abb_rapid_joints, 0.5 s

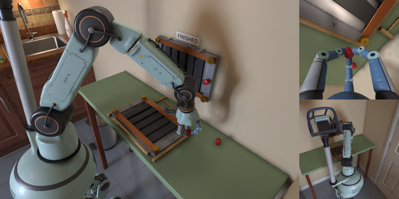R joints 38 21 106 21 38 -52, 415 -287 72, 21 0 -98, 98 -2 21, 19, tips 0 -18 146, 15 8 146, -15 8 146. Torso joints 252. Base. Camera -75 -644 677, 49 64 -59, 78 -62 -2
MoveAbsJ [37.7,20.9,105.5,21.2,38.3,-51.6], vmax, fine, tool0;
g_MoveTo 18.6;
Set_thumb [0.0,-18.0,146.1];
Set_index [14.8,8.4,146.3];
Set_middle [-14.7,8.3,146.2];
Set_torso [252.3];
Set_base [0.0,0.0,0.0];

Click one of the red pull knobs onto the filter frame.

MoveAbsJ [39.3,14.5,117.9,24.4,33.8,-57.0], vmax, fine, tool0;
g_MoveTo 3.6;
Set_thumb [0.0,-3.3,138.8];
Set_index [-3.3,-2.4,135.3];
Set_middle [4.2,-2.2,135.0];
Set_base [0.0,-0.1,0.0];
